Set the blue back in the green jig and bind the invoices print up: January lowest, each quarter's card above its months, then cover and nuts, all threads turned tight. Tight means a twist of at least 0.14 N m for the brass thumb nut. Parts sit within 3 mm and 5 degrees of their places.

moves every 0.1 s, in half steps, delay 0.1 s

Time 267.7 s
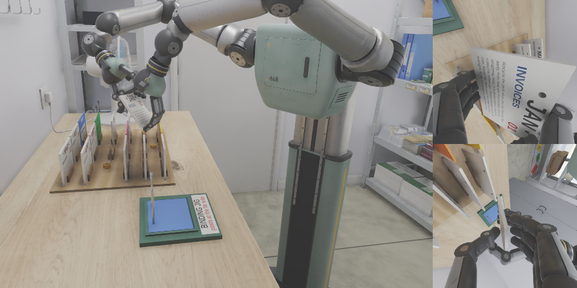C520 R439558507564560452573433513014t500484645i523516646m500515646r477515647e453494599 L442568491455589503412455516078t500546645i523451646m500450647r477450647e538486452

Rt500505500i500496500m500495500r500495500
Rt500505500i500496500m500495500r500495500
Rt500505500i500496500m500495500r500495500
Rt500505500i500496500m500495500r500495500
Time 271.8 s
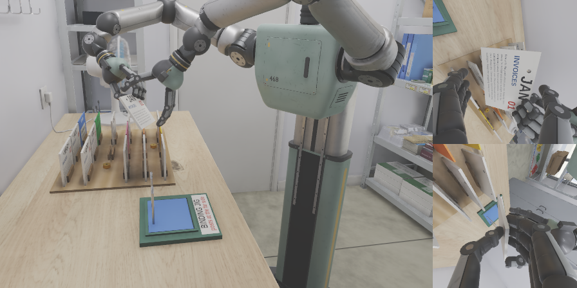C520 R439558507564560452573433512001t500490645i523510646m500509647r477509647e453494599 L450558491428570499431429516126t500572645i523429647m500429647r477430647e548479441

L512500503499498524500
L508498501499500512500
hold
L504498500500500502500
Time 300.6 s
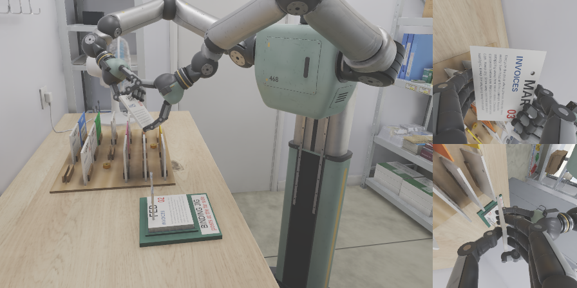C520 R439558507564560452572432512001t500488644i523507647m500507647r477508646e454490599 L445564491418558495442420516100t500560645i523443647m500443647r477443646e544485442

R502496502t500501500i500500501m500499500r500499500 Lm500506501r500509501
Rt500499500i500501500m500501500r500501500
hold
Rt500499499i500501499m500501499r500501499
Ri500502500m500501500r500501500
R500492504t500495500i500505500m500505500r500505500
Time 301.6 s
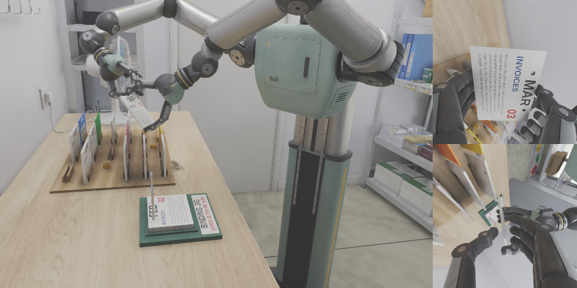C520 R434555512562562453575435512023t500478645i523518647m500518647r477517646e456486599 L446564489421561494439422515100t500561645i523443647m500443647r477444647e545485441

R470522582506492540500t500501500 L551524426508488463500e530492465
R472544597510488553500 L563530407511484455500e536496456
R473560605510486561500 L568532396513482450500
R475574605510486559500e540476540 L569534394513482448500
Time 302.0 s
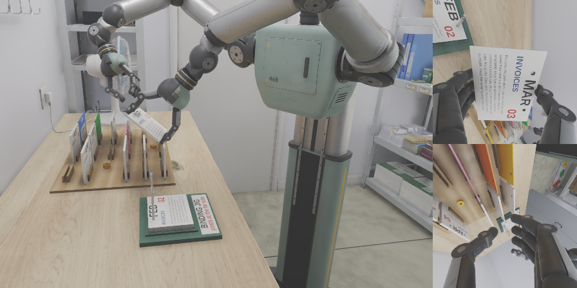C520 R426564532539583459592464516023t500479645i523519647m500519647r477519646e466475604 L459571471443582493418443501100t500561645i523443647m500443647r477444647e552484432

R473588605510488559500e535494547 L569538394512482446500
R477582587509490549500 L566540397512484446500
R488562558508494533500 L566542397512484446500
R495538531506498519500 L559544407509484455500
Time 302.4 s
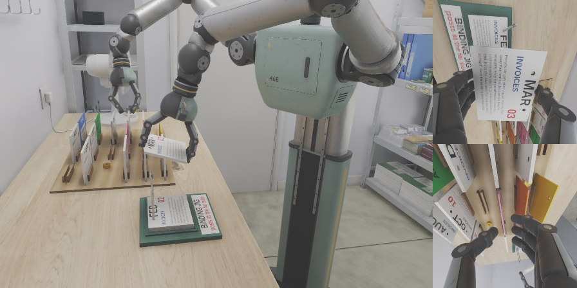C520 R420581550511593465598497521023t500479645i523519647m500519647r477519646e472475613 L474580449480598498403480486100t500561645i523443647m500443647r477444647e556487426

R499516512503498510500 L547542427506488465500
L531532454504494477500
R504496500 L514514482501496490500
L506504497
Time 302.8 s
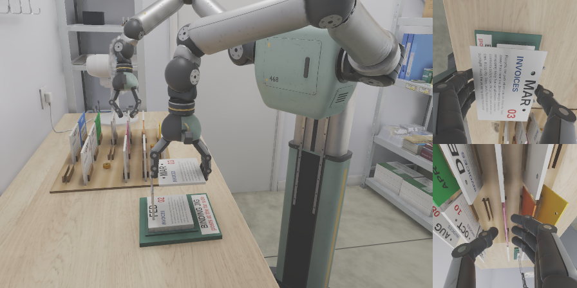C520 R420583552507594467597500522023t500479645i523519647m500519647r477519646e472475614 L481588438498600501402499479100t500561645i523443647m500443647r477444647e553491426

L504498500500500500500
L504498500
hold
hold
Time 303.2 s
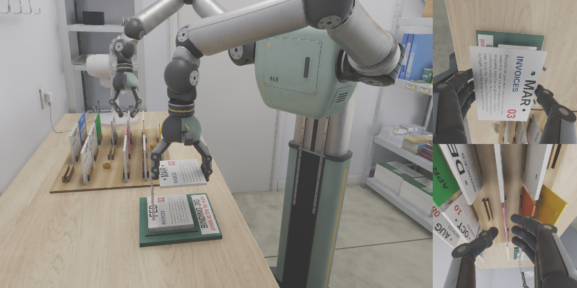C520 R420583552507594467597500522023t500479645i523519647m500519647r477519646e472475613 L481588438499600502402499479100t500561645i523443647m500443647r477444647e553491426

R504508500 L496498498
R504522502 L487500495
R502540502 L475502495
R502552502 L469504493502500502500
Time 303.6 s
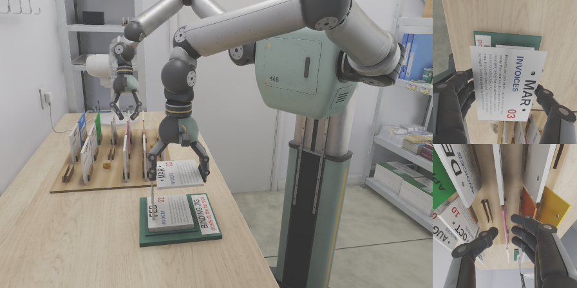C520 R420588552507594467597500522023t500479645i523519647m500519647r477519646e470478613 L478588437499600502402499479100t500561645i523443647m500443647r477444647e550492428

R502544502 L477504494
R504526500 L489502495
R506510499 L500502498
L504506500
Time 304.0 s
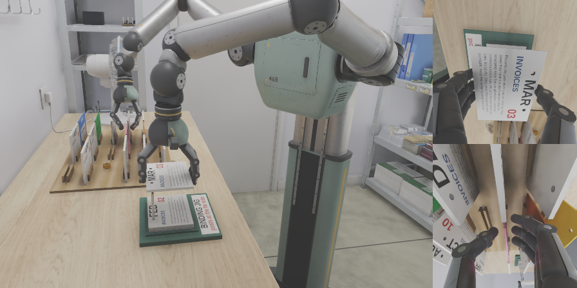C520 R420596552507594467597500522023t500479645i523519647m500519647r477519646e467482613 L474589436498600503402499479100t500561645i523443647m500443647r477444647e548494430

L504508500
L502508500
hold
hold
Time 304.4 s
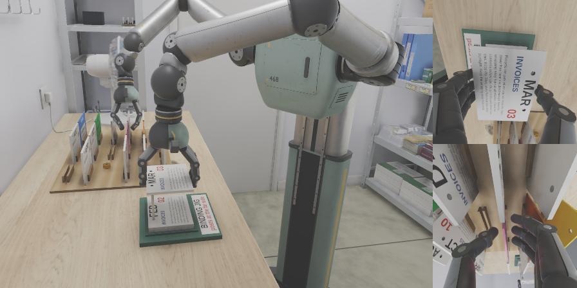C520 R420596552507594467597500522023t500479645i523519647m500519647r477519646e467482613 L474591436498600503402499479100t500561645i523443647m500443647r477444647e547495430

R504498500 L504498500
hold
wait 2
Rt500503500i500496500m500496500r500498501 L504510500
Rt500505500i500494500m500494500r500496501 L504524502
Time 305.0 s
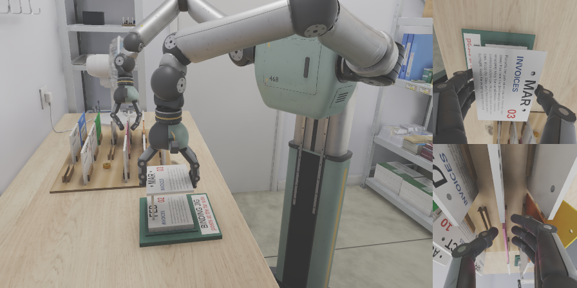C520 R420596552507594467597500522023t500479645i523519647m500519647r477519646e467482613 L474591436498600502402498479100t500561645i523443647m500443647r477444647e547496429

Rt500505500r500496500 L504542502
Rt500505500i500494500m500494500r500494500 L502556502
Rt500505500i500494500m500494500r500494500 L502562502
Rt500505500i500494500m500494500r500495500 L504558500
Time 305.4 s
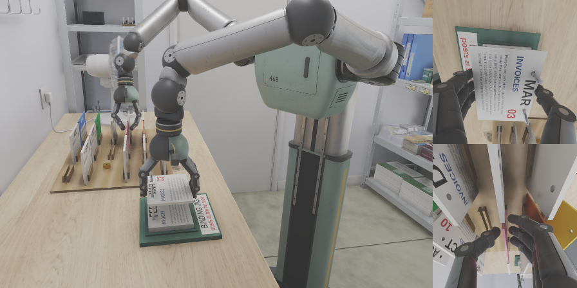C520 R420596552507594467597500522011t500484645i523513647m500513647r477514647e467482613 L474602436498600503402499479100t500561645i523443647m500443647r477444647e545503429

Rt500505500i500494500m500494500r500494500 L504542500
Rt500505500i500494500m500494500r500494500 L504520502
Rt500505500r500494500 L504506500
Rt500502499i500498499m500498499r500499499 L504500500
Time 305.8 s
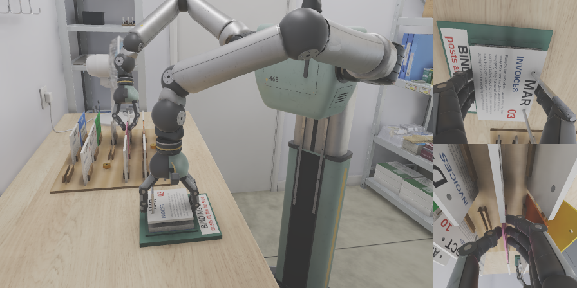C520 R420596552507594467597500522001t500489645i523507648m500507647r477508647e467482614 L474610436498600502402499479100t500561645i523443647m500443647r477444647e544507428

Rt500506497i500496498m500497498r500498498
Rt500510495i500495497m500495497r500497498
R502494500t500510495i500494497r500496498 Lt500491501m500504500r500506500
R502476500t500511495i500493497m500493497r500495498 Lt500497500i500501500m500501500r500502500
R504450500 Lt500501500i500499500m500499500r500499500
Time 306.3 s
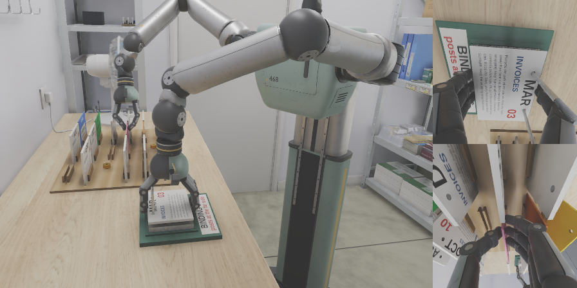C520 R420595552508594467597500522000t500490645i523506647m500506647r477507646e468481614 L474610436498600502402499479100t500561645i523443647m500443647r477443646e544507428

R506414499
R508386501 Lt500501500i500499500m500499500r500499500
R521384504 L504492500i500499500m500499500r500499500e497494506
R530402501500500498500 L504478500t500503500i500497500m500497500r500497500e499482508
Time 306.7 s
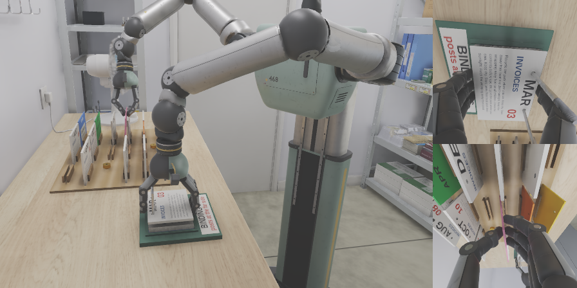C520 R421576552507594467598501522000t500490645i523505647m500506647r477507646e478471615 L474610436498600503402499479104t500563645i523442647m500442647r477442646e544506428

R531436485499502488500 L502444502t500506500i500493500m500493500r500493500
R528466461496504478500 L500410504500502502500t500508500i500490500m500490500r500491500
R526482425494506462500e448514461 L497390512499504506500t500505501i500490500m500491500r500492500
R527486397493510448500e424530446 L497392528497504512500t500504501m500494500r500493500
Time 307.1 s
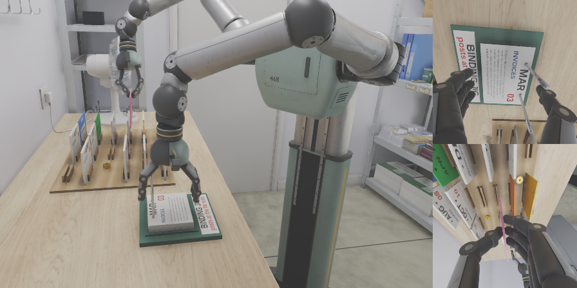C520 R427563547517592465598490520000t500490645i523505647m500506647r477507646e477469612 L474596437496600502402497480118t500569645i523433647m500433647r477434646e548495429

R532486380492512441500 L492408559495508527500t500503500
R535484378490512439500 L489424588492514541500m500499500
R534484384488512443500 L487430606489516549500
R530486402489512451500 L485432610489516551500
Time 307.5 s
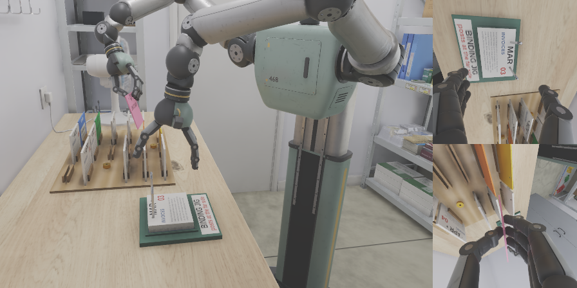C520 R434560520551575458586450514000t500490645i523505647m500506647r477507646e460481601 L470577451473596498404473488125t500572645i523429647m500429647r477429646e557485426

R521490431492510465500 L482432617490518553500
R512492463496506478500 L476438613489518551500e495472527
R508494483 L467448608489518551500e478480539
R505498493498502498500 L458458601491516549500e464494544
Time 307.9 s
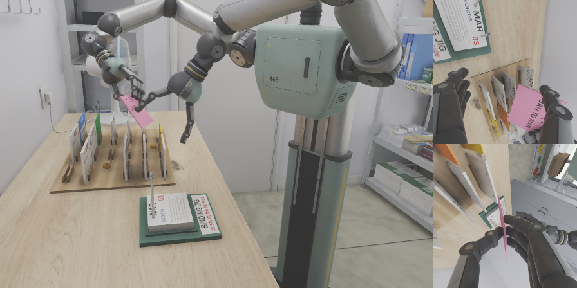C520 R439558507564560453572432511000t500490644i523505647m500506647r477507646e454489598 L464563476438578495421438504126t500573645i523429647m500429647r477429646e557478432

L454476581492514539500
L457492555495510527500
R502498500498500500500 L472500525497504514500
L488502505
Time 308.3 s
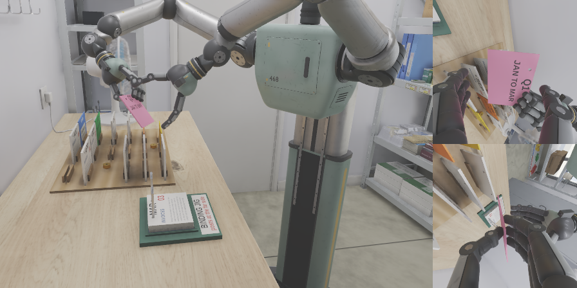C520 R439558507564560452572432511000t500490644i523505647m500506647r477507646e454490598 L453558491420560497440421515126t500573645i523429647m500429647r477429646e549480439

L500502500500500502500
hold
hold
hold
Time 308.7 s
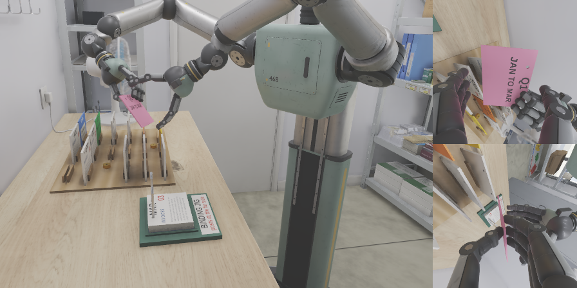C520 R439558507564560452572432512000t500490644i523505647m500506647r477507646e454490598 L452559491419559497441420515126t500573645i523429647m500429647r477429646e549481439

hold
hold
L490504499496498502500
L476512501492496503500
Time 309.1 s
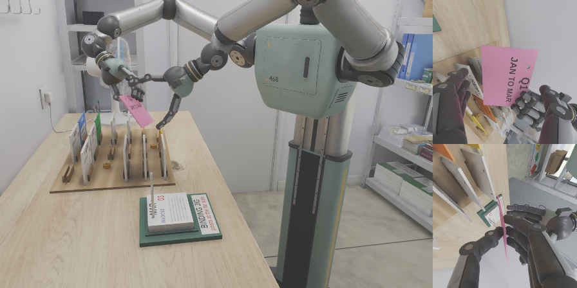C520 R439558507564560452572432512000t500490644i523505647m500506647r477507646e454490598 L451559491419559496442420515126t500573645i523429647m500429647r477429646e548481440

L470518501
L474518501
L484512498498500500500
L496504498
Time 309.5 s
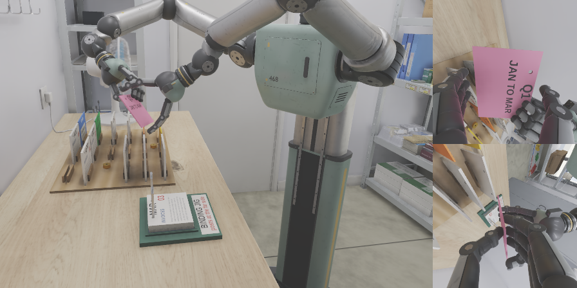C520 R438558507564560452572432512000t500490644i523505647m500506647r477507646e454490598 L445563491419558493441421517126t500573645i523429647m500429647r477429646e543484443

hold
L504498500
hold
hold
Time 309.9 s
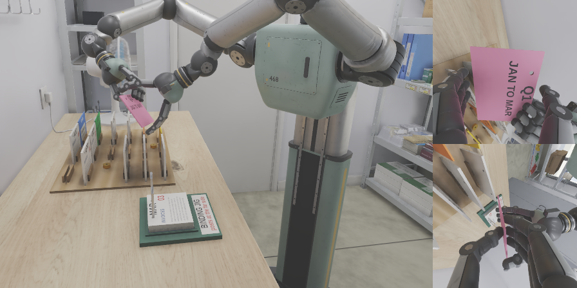C520 R439558507564560452572432512000t500490644i523505647m500506647r477507646e454490598 L444563491419558493442421517126t500573645i523429647m500429647r477429646e543485444

Lt500497500i500502500m500501500r500502500
Lt500494500i500505500m500505500r500506500
Li500505500
Lt500496500i500505500m500504500r500505500
Lt500497500i500505500m500504500r500505500
Li500505500m500504500r500505500
Lt500497500i500504500m500504500r500505500
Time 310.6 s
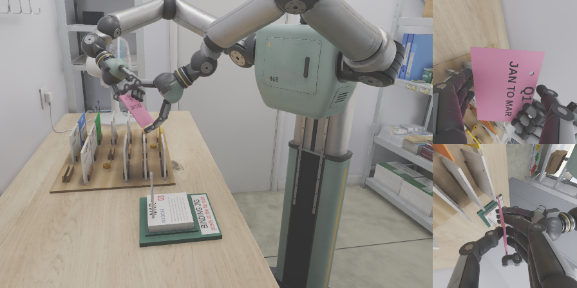C520 R439558507564560452572432512000t500490644i523505647m500506647r477507646e454490598 L444563491419558493442421517110t500565645i523439647m500438647r477439647e543485444

Lt500497500i500504500m500504500r500505500
Lt500497500i500504500m500504500r500505500
Lt500497500i500505500m500504500r500505500
Lt500496500i500505500m500504500r500501500
Lt500496500i500501500m500504500
Lt500501500i500499500m500504500
Lt500498500i500502500m500501500r500503500
Lt500493501i500505500m500502500r500505500
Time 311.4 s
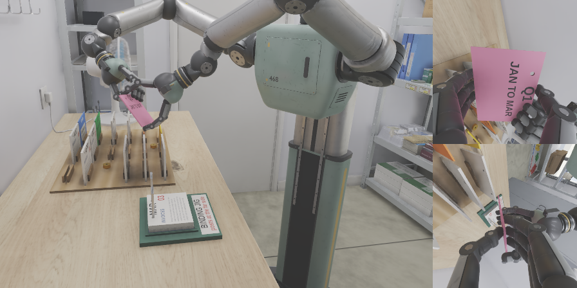C520 R439558507564560452572432512000t500490644i523505647m500506647r477507646e454490598 L444563491419558493442421517101t500562645i523442647m500444647r477443646e543485444

Lt500487502i500507501m500504501r500507501
Lt500487502m500505501
Lt500486501i500508501m500507501r500508501
Lt500487501
Rr500496498
hold
Rt500508497i500496498m500495498r500497499
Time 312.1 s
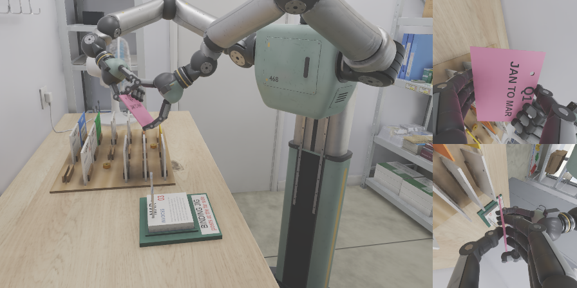C520 R439558507564560452572432512001t500489645i523507647m500507647r477508647e454490598 L444563491419558493442421517099t500560645i523444647m500444647r477444646e543485444

Rt500503499i500499499m500498499r500499500
Rt500499500i500501500m500501500r500501500
hold
R502496502t500499500i500501500m500501500r500501500
Rt500499500m500501500r500501500
R502496502t500497500i500503500m500503500r500503500
R497490506t500492500i500508500m500508500r500507500
R487482511500500502500t500490500i500511500m500511500r500510500 L506500497
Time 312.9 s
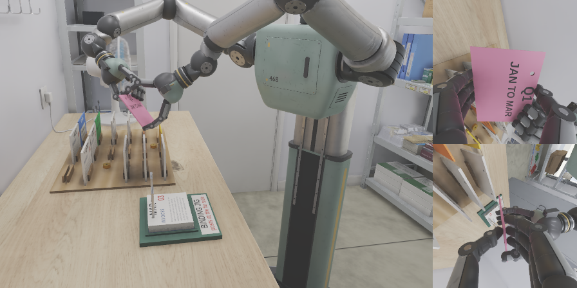C520 R438558507564559452572432512005t500487645i523509647m500509647r477510647e454490598 L444563491419558493442421517099t500560645i523444647m500444647r477444646e543485444

R472480517503498508500t500492500 L515504486501498494500
R457486517504496516500t500496500 L525510469505494485500
R441508508505494532500t500499500 L542518439509490471500e525494467
R427534498507490548500 L557530414512486459500
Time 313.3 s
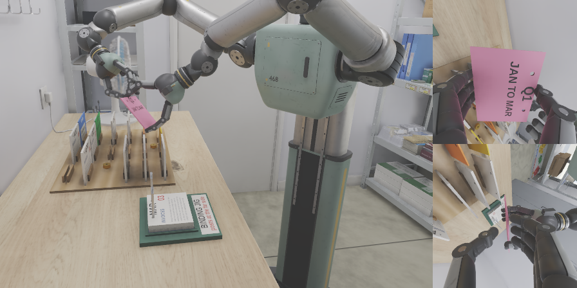C520 R430555511560566454578438512022t500479645i523518647m500519647r477518647e456483593 L448566487424565492435425514099t500560645i523444647m500444647r477444646e546484439

R420556488510488555500 L564534399513482452500
R418570484510488559500 L567538394513482450500
R420582486508488561500 L567538394513482448500
R427588490508490557500 L568540396513482448500e517512474
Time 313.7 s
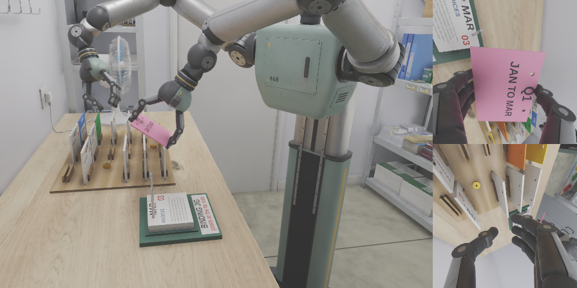C520 R411569508532587462595473518023t500479645i523519647m500519647r477519647e455478579 L462574465452587492413452497099t500560645i523444647m500444647r477444646e554485429

R447574494507494544500e485518467 L568542398513482450500e508514483
R467550495503496528500e484522486 L566542401511484453500
R488524497502498516500e489516495 L554542420510488461500
R500508500e494510497 L538538444507490471500
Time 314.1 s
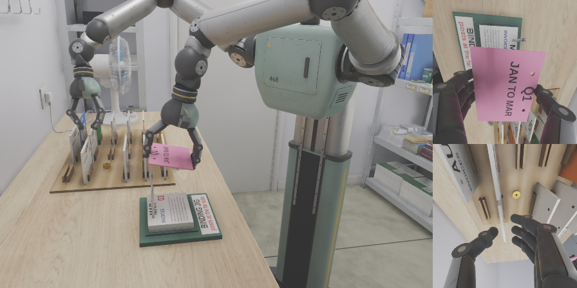C520 R400583506509594467597499522023t500479645i523519647m500519647r477519647e453481575 L477584443487599498402486482099t500560645i523444647m500444647r477444646e555489425

Re497504494 L523526469502494484500
R504498502 L511510489
hold
hold
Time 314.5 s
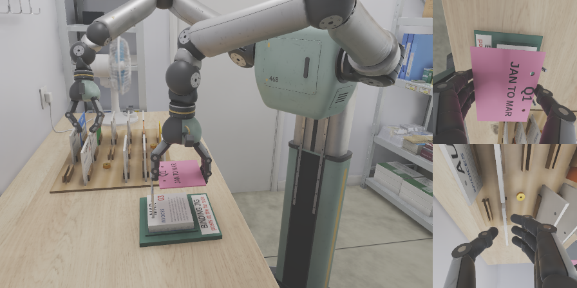C520 R400584506507594467597500522023t500479645i523519647m500519647r477519647e453481575 L481589438497600500402497479099t500560645i523444647m500444647r477444646e554491425

L502498500500500500500
hold
R502500500
R502508500 L496500498
